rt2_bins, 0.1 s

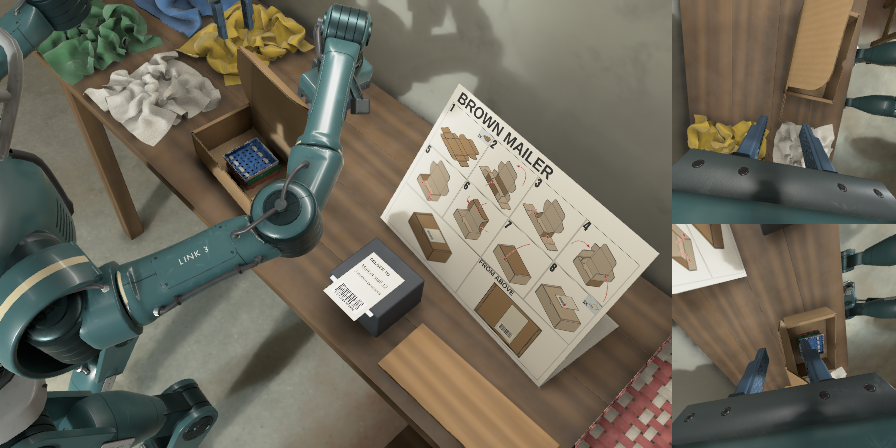R 573 -154 224, -4 16 -99, -99 12 6, 45. L 609 140 226, -9 -17 -98, -99 13 7, 45. Base. Camera 8 -779 1094, 40 43 -81, 73 -68 0

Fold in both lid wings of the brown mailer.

0 128 128 120 128 128 128 151 127 128 120 128 128 130 150 128 128 128
